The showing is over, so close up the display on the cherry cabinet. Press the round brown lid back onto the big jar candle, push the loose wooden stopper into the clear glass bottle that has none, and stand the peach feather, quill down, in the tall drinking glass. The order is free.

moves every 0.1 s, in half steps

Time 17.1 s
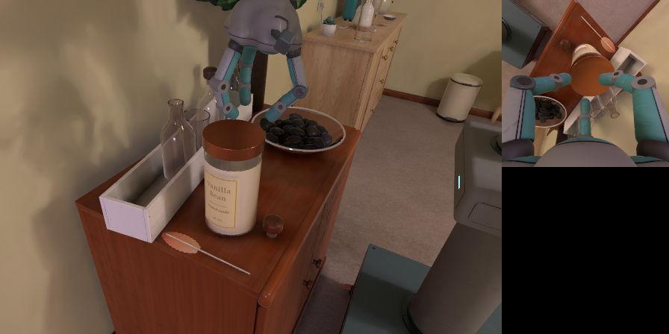C535 R504562382490599500405490531057t500460674i533519674m467519674e614460385

R563508479498502528500t500503499i496498498m504498498
R565532480498500528500t500499500i501501500m498501500
R565554480501500525500t500504499i495497498m505497498
R559576479503502521500t500508497i491495496m509495496
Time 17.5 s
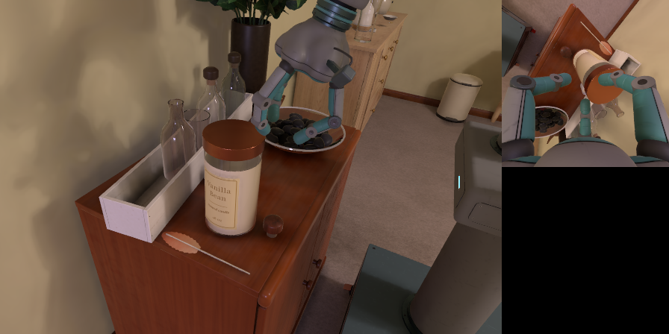C535 R519570377468595500410470532055t500462674i531518673m469518673e635453387

R548588483502502519500i490494495m510494495
R537592487502502514500t500505498i494496497m506496497
R528592489503502504500t500491501i511506503m489506503
R520588490504502495500
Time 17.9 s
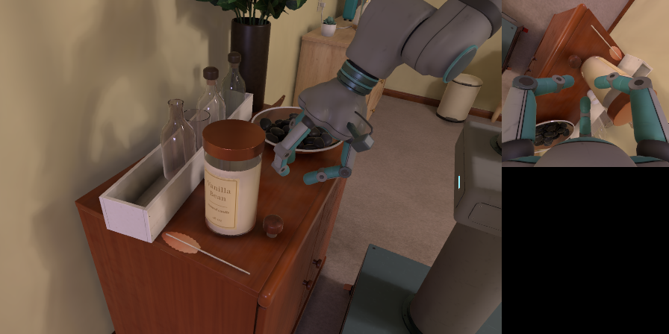C535 R527590375462592503413463533049t500463672i529516671m471516671e636455386

R512578494505502494500
R508564497504502495500
R504548495
R504532497
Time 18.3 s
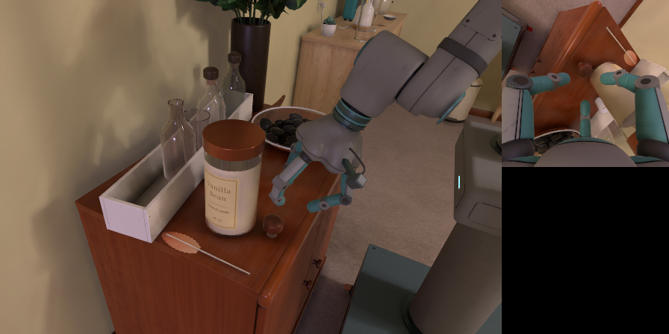C535 R528603374465593506412465533064t500458673i536521673m464521673e628460383

R503514499
hold
hold
hold
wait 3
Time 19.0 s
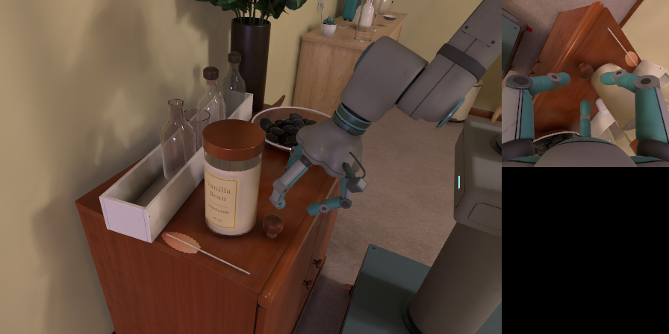C535 R529604374464593506412465533064t500458673i536521673m464521673e628461383

R486520502502500496500t500503495i498499497m502499497
R474542503504502491500t500506496i495497498m505497498
R471558506504502487500t500503496i498499495m503499495
R469562505502502486500t500504498i495498498m505497498
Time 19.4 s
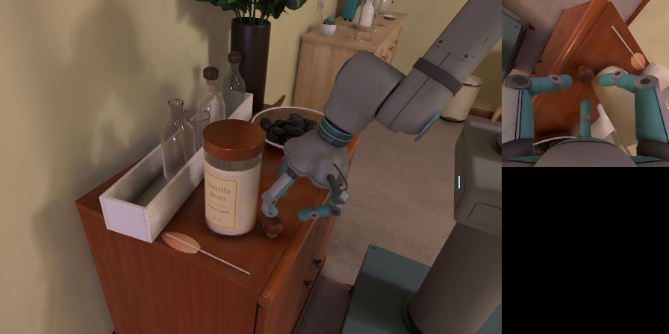C535 R524612374470595508411469533055t500463669i533519670m467519670e617465379

R476556504503502490500t500499499i501501497m499500497
R485544504t500503499i496498499m503498499
R491532505500500500500t500498501i502501501m497502501
R494524504t500498500i502501500m498501500
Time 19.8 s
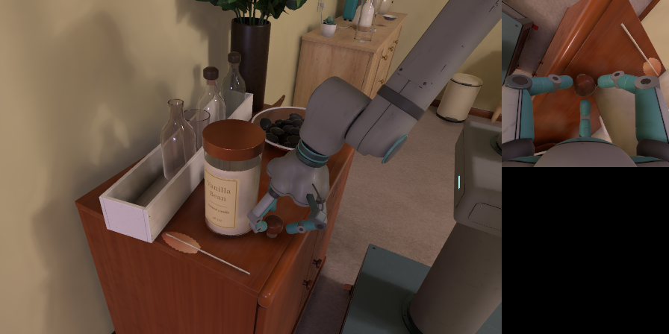C535 R521622375475596509410473533052t500464667i531518668m469518668e607472377

R495520502
R496516500
R497510501
hold
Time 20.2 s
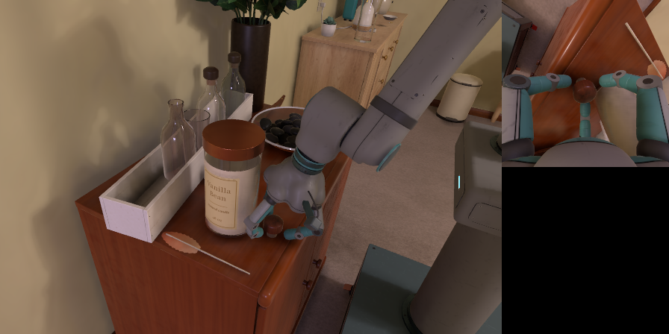C535 R520626376475596509410473533057t500462668i533519668m467519668e605474376

hold
hold
Rt500510494i490494493m510495493
Rt500512493
Ri491495494m509495494
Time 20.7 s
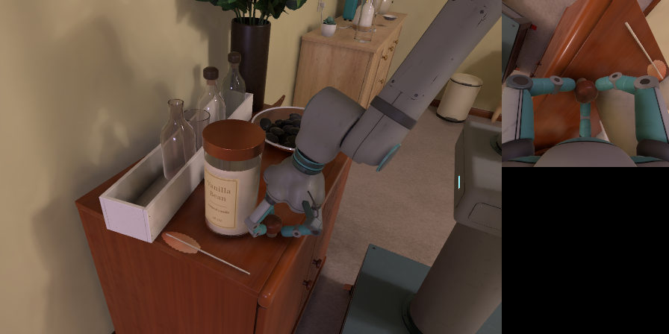C535 R520626376475596509410473533039t500471662i525515662m475515662e605474376

Ri493496498m507496498
Rt500499503i491494494m509494494
Rt500504500i483490487m517490487
Rt500511495i477488481m523488481
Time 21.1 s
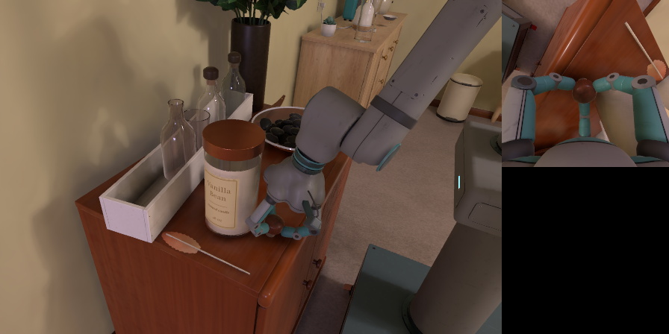C535 R519626376475596509410473533036t500468665i523511660m477511660e605474376

Rt500514493i480490485m520490485
Rt500516491i481491487m518491487
Rt500516491
Rt500516491i482490487
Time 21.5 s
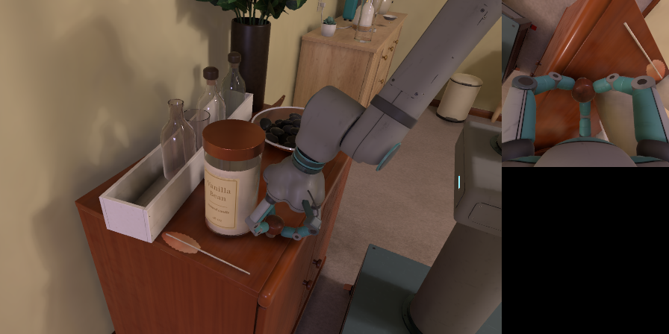C535 R519626376475596509410473533035t500469665i522512660m478512660e605474376

Ri482489487
hold
R505490498
R512464497t500517490m517489488
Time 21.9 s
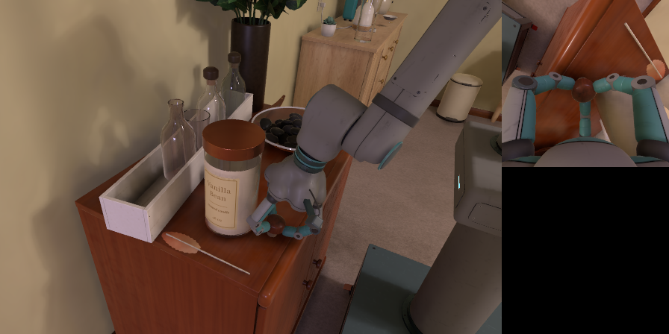C535 R520624375475596509410473533035t500469665i522512660m478512660e605474376

R516434499499500502500
R521412501498500504500
R525402508497500505500
R524398516496498509500t500517489i483488487m516489488
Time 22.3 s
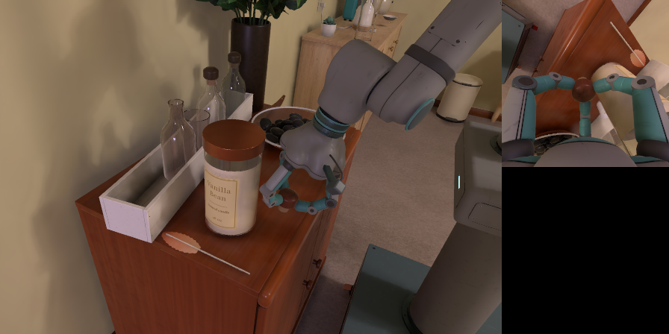C535 R525605376471595507411470533035t500469665i522512660m478512660e619463380

R518398527495498511500
R511398532497500512500
R500402538499500511500
R488404543500500509500t500518488i484488488m515488489
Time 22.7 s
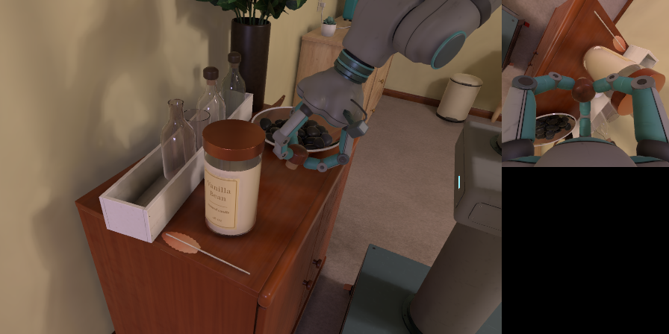C535 R526583384462592504413463533035t500469665i522512660m478512660e638455388

R471408546
R457416548
R443426550502502496500
R431436551503502495500
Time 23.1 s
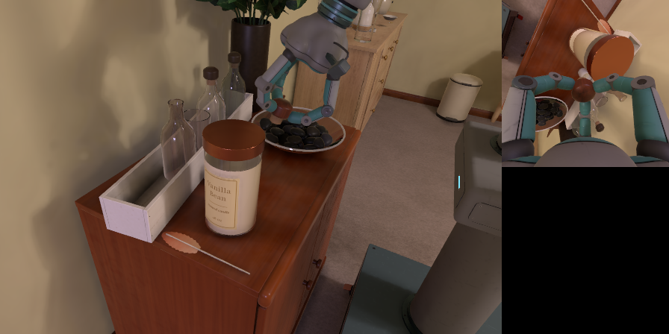C535 R516566394462592504414463534035t500469665i522512660m478512660e640453390

R420448550503500495500t500519487i485488489m514488489
R414458550503500495500
R413470547502502492500
R412480544502502487500
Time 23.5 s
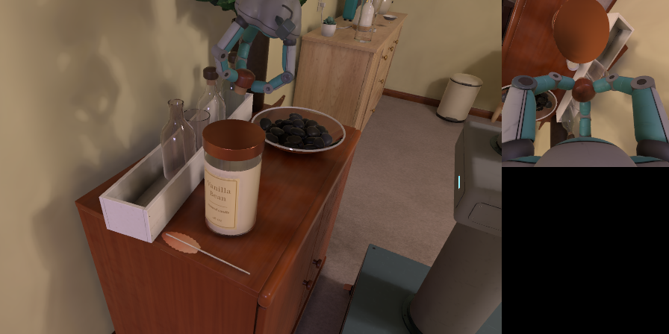C535 R497557405468595505411468534035t500469665i522512661m478512660e624456390

R415488543501500485500t500520486m513488490
R423494541501500485500
R427498536500502487500
R433504532499502488500t500520485i486487489
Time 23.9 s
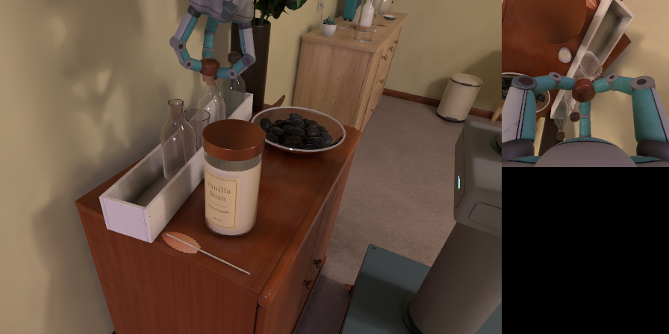C535 R481556413480598505408479534035t500469664i522512661m478512661e602466392

R439510530500500491500
R443512530500500491500
R444516529500500491500
R447528528499500493500
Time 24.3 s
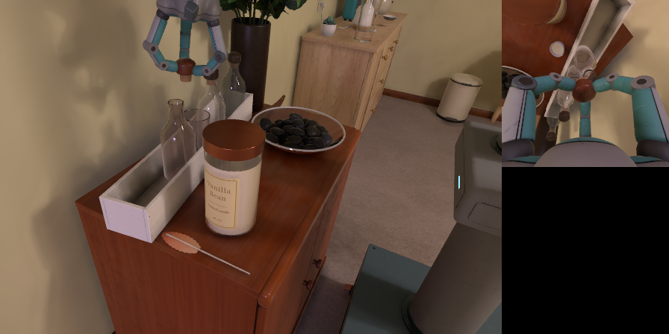C535 R469560419487599505407486534034t500470663i523512661m478512661e584481395

R455536525500500496500
R472538517
R488530507t500518487i486487489m513487490
R495514502499500502500
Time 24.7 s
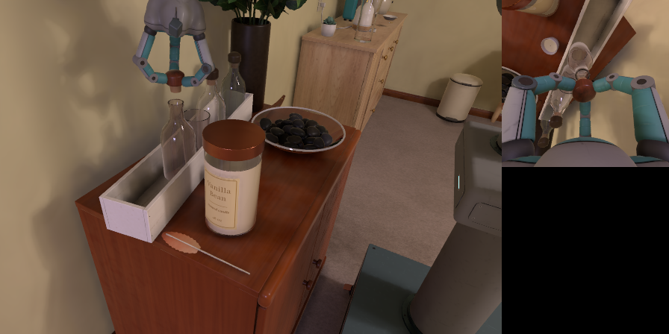C535 R463567422489599505407488534034t500470663i523512661m478512661e576493397

hold
hold
hold
hold
Ri486488490m512487490
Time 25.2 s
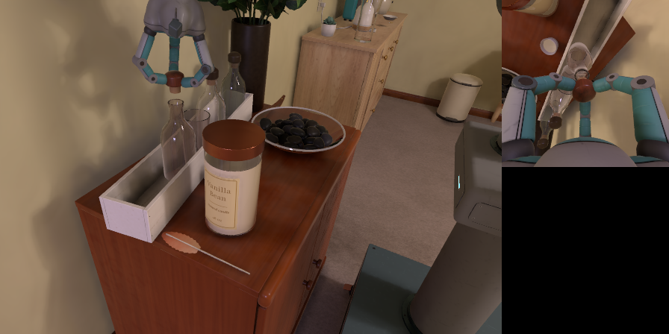C535 R463567422489599504407488534034t500470663i523512661m478512661e576493397

hold
hold
R500502500
R500506500502500501500
R500510500504500502500
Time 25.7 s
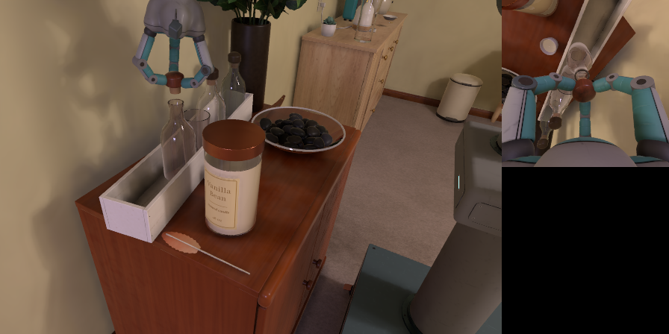C535 R463568422488599505407488534034t500470663i522512661m478512661e576493397

R500510500
R500512500
R500510500i487487490m512487491
R500510500
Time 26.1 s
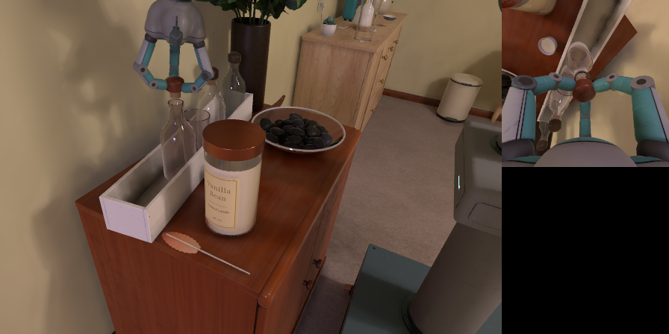C535 R463570422488599506407487534034t500470663i522512661m478512661e576493396

R500510500
R500510500
R500510500
R500510500
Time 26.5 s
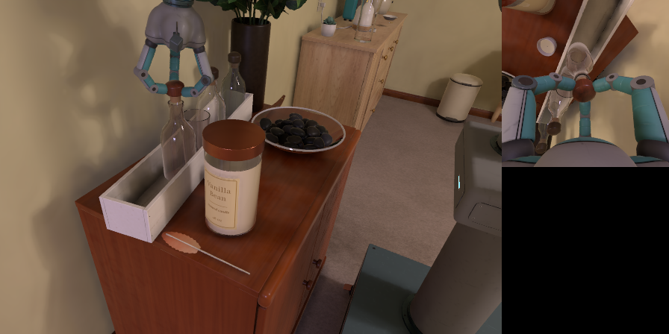C535 R463573422488599506407487534034t500470663i522512661m478512661e576493396

R502512501
R502512501i488487490m511486491
R500510500
R500510500
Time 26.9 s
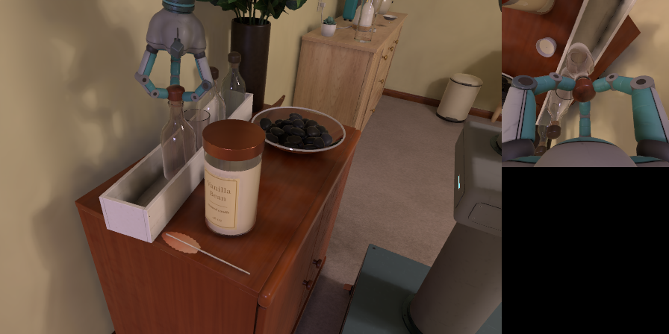C535 R463575422488599506407487534034t500470663i522512661m478512661e576493396

R500512500
R500510500
R500510500
R501512498t500517488i489487491m511487491
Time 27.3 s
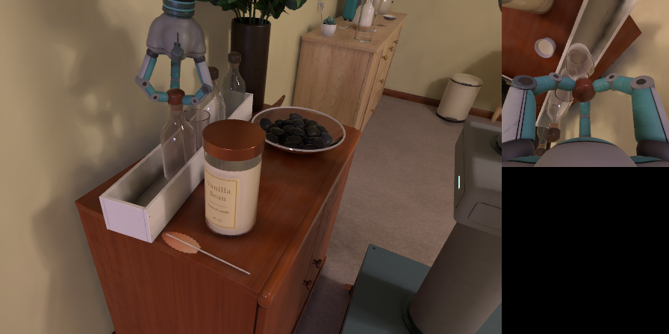C535 R463577422488599506407486534034t500470663i522512661m477511661e576494396

R501516498
R501520498
R500500500500500500500
hold
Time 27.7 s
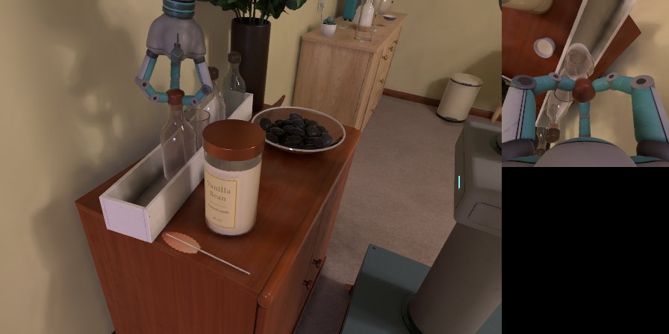C535 R463577422487599506407486534034t500470662i523511661m477511661e576494396

Rt500519487
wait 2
Rt500518488
hold
R503506499499500497500
R503510499
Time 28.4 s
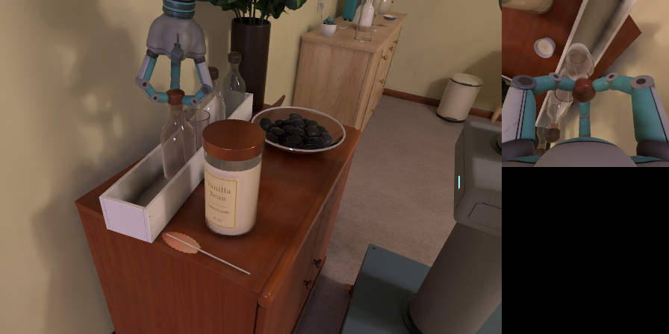C535 R463577422488599506407486534034t500470662i523511661m477511661e576494396

R504514500
R504520500
R505524498
R507528499
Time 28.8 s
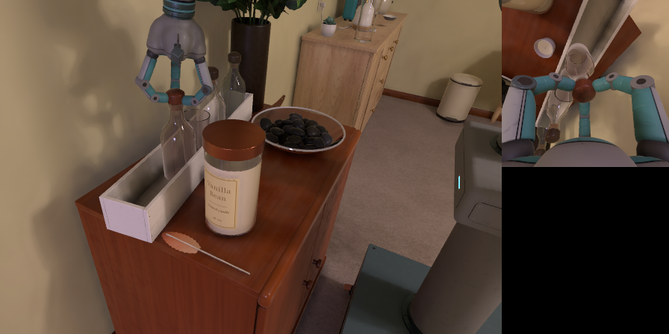C535 R463578422487599506407486534034t500470662i523511661m477511661e576494396

R507532499
R507536499t500511497i479490483m521490483
R507536499
R506536501
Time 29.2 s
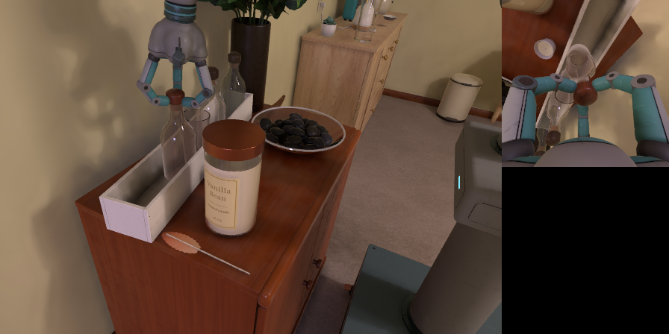C535 R463579422487599506407486534034t500473660i524510660m475509660e576494396

R507538499
R507540499
hold
R510534498t500510495i478493488m522494488
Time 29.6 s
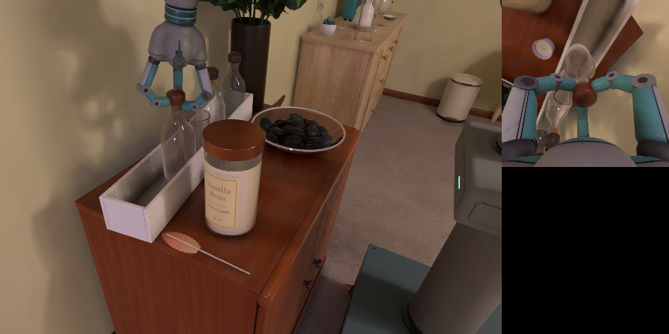C535 R463581422487599506407485534034t500472663i524508657m475507656e576494396

Rm522494489
hold
R508530497
R505516498
R500502500
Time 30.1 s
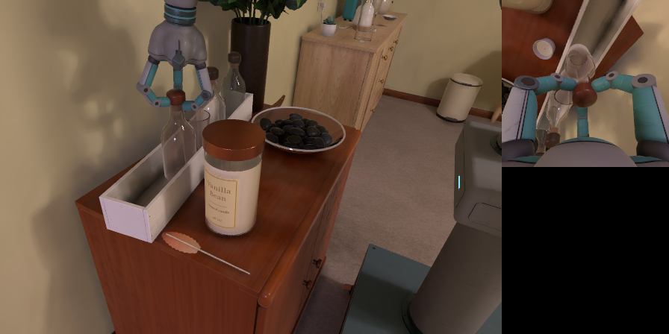C535 R463580422487599506407486534034t500472664i524508657m475507657e576494396

R500500500
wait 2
Rt500508496i483494491m517494491
Rt500503498i494498498m507498498
Rt500499500i500501500m500501500
Rt500497499i502502500m498502500
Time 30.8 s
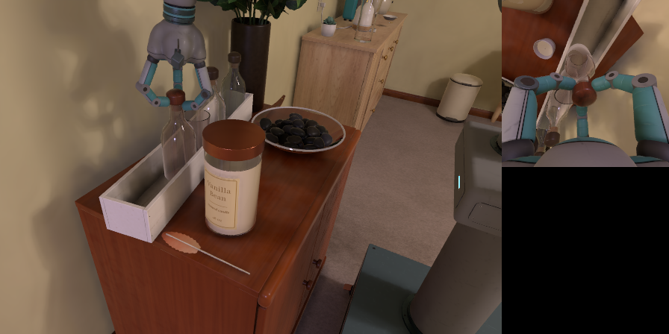C535 R463580422488599506407487534036t500470665i525508658m474507658e576495396

Rt500495499i503503500m497503500
Rt500491500i507507508m493508508
Rt500495500i508509510m492509510
Rt500499499i503506505m497508505
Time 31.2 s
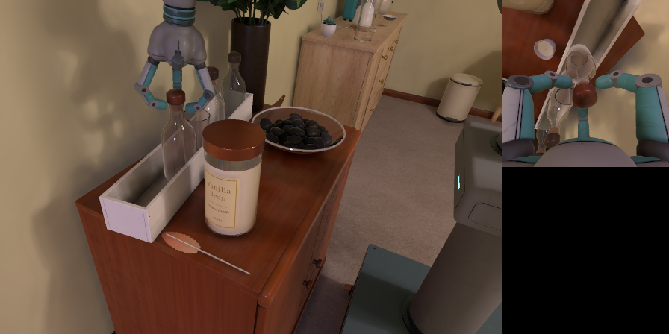C535 R463581422488599506407487534053t500462665i532515665m467514665e575495396

Ri499502499m502503499
hold
Ri499500498m502500498
R500498500
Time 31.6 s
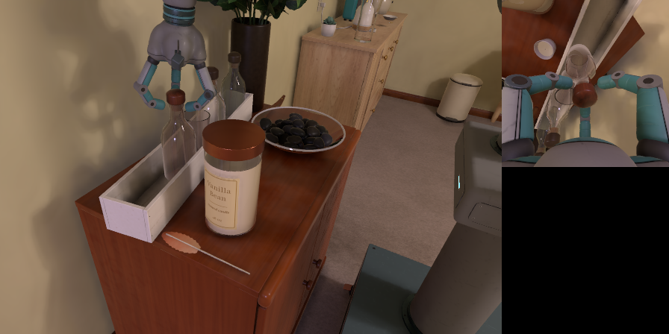C535 R463581422488599506407487534051t500464664i531517664m469517664e575495396

hold
hold
hold
R500472500t500499502i502502503m498502503
R501444498499504502500
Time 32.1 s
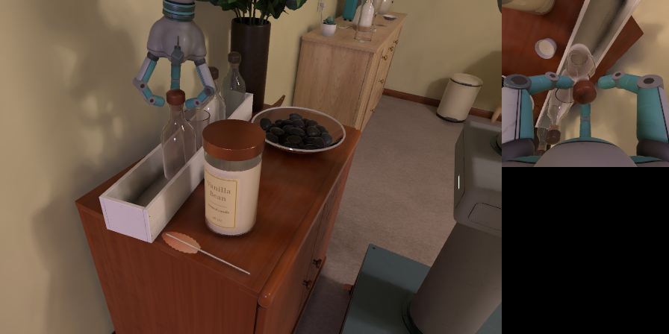C535 R463576422488599506407487534053t500464665i532518665m469518665e576494396

R512424488498518504500m498501503
R529428476496530503500
R536438471496532509500
R542456469494532513500
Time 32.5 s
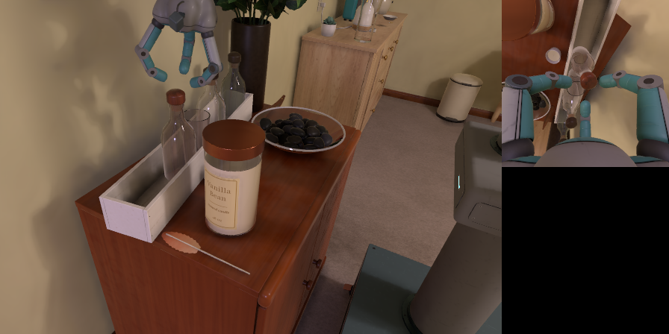C535 R469562417483598506417483553056t500463666i533519666m467519667e584483394

R542468467492530516500
R541476466491530518500
R540482468490530520500
R539486470489528519500
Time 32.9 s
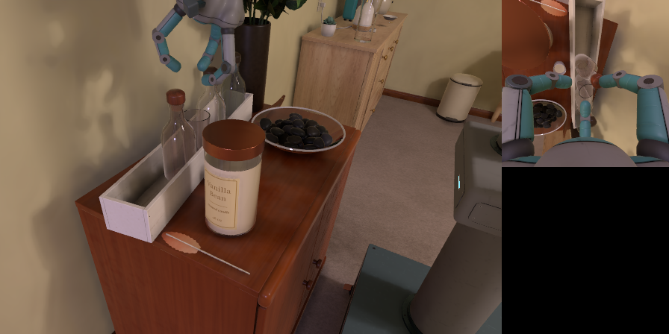C535 R478557410471595504435477572056t500463666i533519666m467519667e600468392

R537490469487528518500
R537494469487528518500
R539496470485528517500
R537496469483528516500
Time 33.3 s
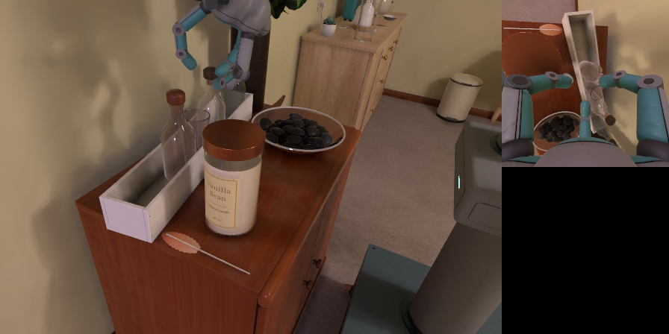C535 R486556403458591502455478587056t500463666i533519666m467519667e615460391

R537498469482528514500
R537502469481528513500
R537504469480530510500
R538506467479530507500
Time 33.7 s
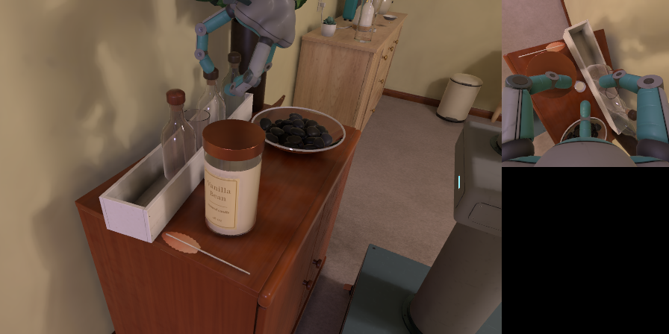C535 R493557396450587499478489597056t500463666i533519666m467519667e626456390

R536506466477528507500
R536508466475526506500
R537510469476526504500
R538512467477528502500
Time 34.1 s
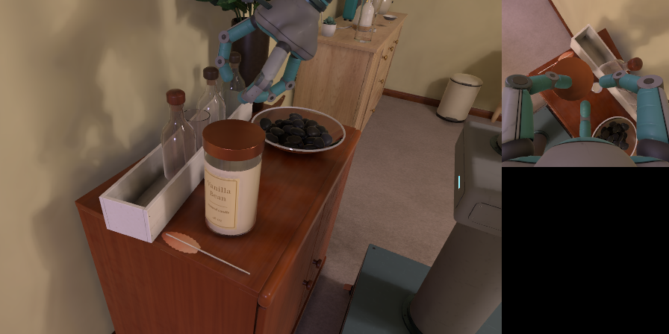C535 R501558389446584494499506600056t500463666i533519666m467519667e635454390

R537516465476528499500
R537516465476528495500
R538518463477526493500
R536520462478526491500
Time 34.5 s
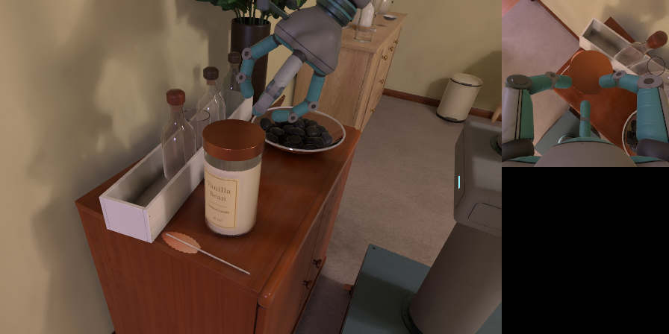C535 R510562381447585491521523595056t500463666i533519666m467519667e641453390

R537526460477526489500
R537530460477526487500
R535534459481524489500
R529534463484520492500
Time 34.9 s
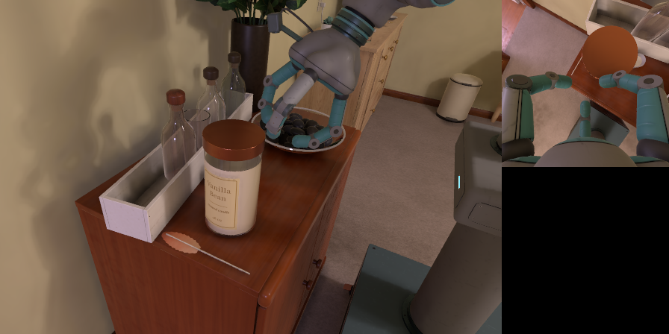C535 R518569372452587487540534585056t500463666i533519666m467519667e643453390

R522530468487514496500
R516528476490510497500
R509516486494506499500
hold
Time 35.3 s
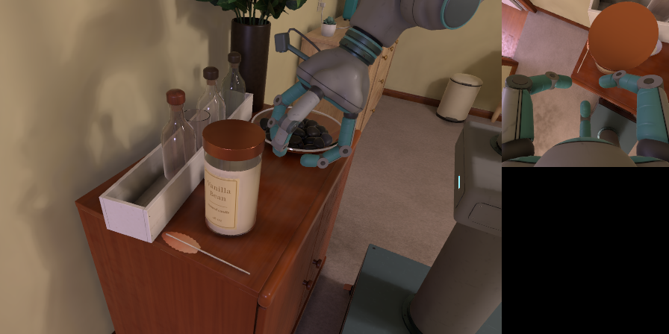C535 R521574368453587485547539579056t500463666i533519666m467519667e643454389

hold
hold
hold
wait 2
R497502474500500496500t500511495i490494494m509495494
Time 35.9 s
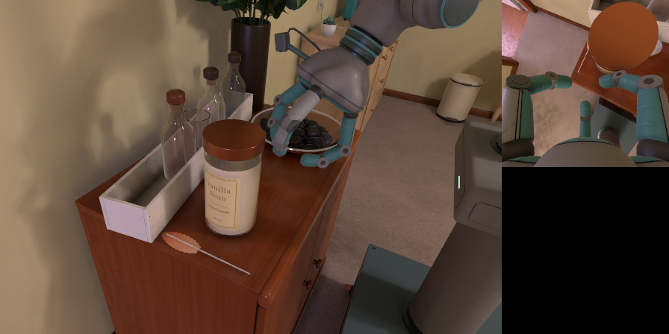C535 R521574368453587485547539579056t500463666i533519666m467519667e643454389

R494506448500498491500t500513495i489494494m511494494
R483518430502498487500
R471532422502498486500i494496498m507496498
R461548424506498483500t500501500i496497500m505497500
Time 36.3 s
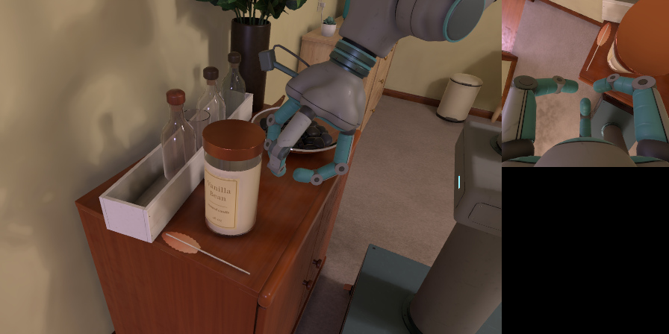C535 R518577356459590485549535580032t500476661i523513661m477513661e633456383

R452558435510498480500i496497500m505497500
R446566454511498481500t500504500i497498500
R444568473513500482500t500505498i497498497m503498497
R445572494513500482500t500501499i498499499m502499499e414572461
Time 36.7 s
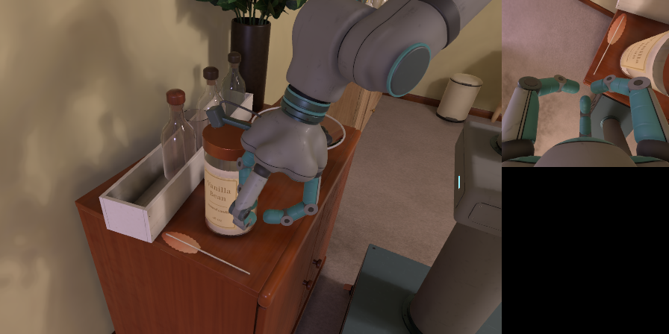C535 R507592343475597494553518583022t500479661i518510660m483510661e611467371

R446576510515498483500t500501500i500500501m499500500e421586471
R451580528514498485500t500501500i498499500m502499499e425586480
R455580538512500484500t500505497i494497496m506497496
R461578544511500486500t500500501i500500501m499501501
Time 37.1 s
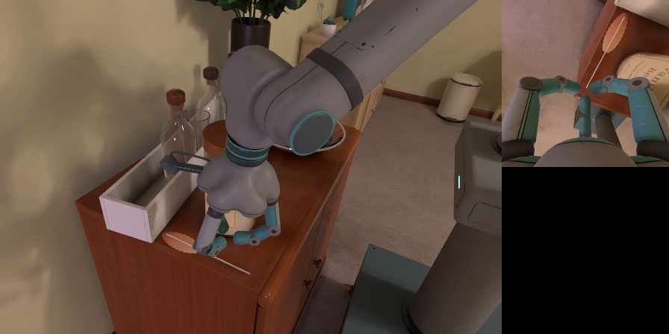C535 R496610349489599505553501585017t500481659i515509659m485509659e594486366

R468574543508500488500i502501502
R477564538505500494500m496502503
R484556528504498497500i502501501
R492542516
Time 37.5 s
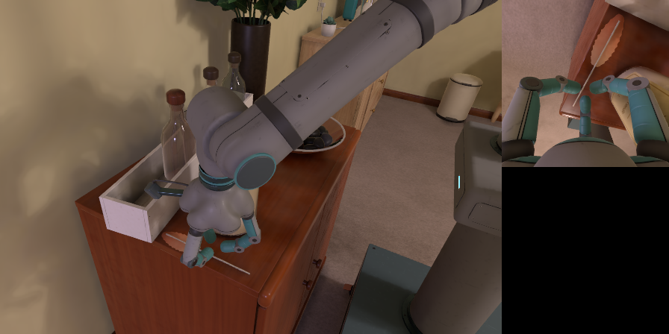C535 R491625357496599510553494585020t500480661i517510661m483510661e584499366

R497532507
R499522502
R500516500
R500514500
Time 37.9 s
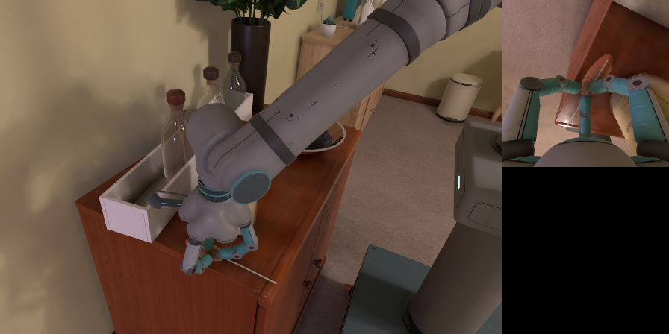C535 R491630358496599510552494585021t500480661i517510661m483510661e582502366

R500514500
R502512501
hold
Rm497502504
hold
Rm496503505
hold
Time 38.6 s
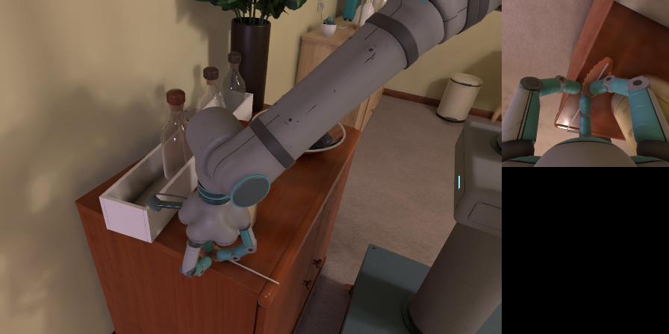C535 R490631358496599510552494585019t500480661i517510660m485509658e582502366

Rm495503506
R505502498
R511488496498496499500m494503506
R523480493497490496500m494503505
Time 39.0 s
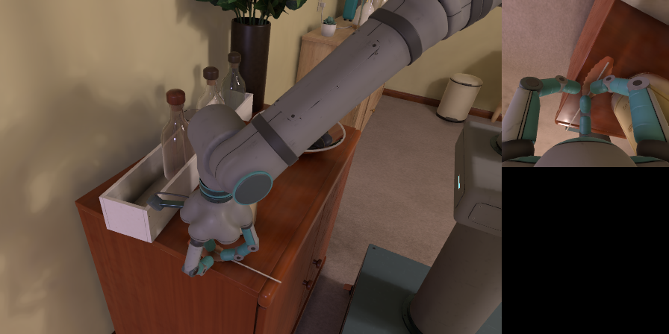C535 R492630357496600509550494586022t500480661i517510661m481511663e583501366

R536482489495482493500m497502502
R545492486495478491500m502499498
R542506491495480491500m503498497
R531512495496486494500m503498497
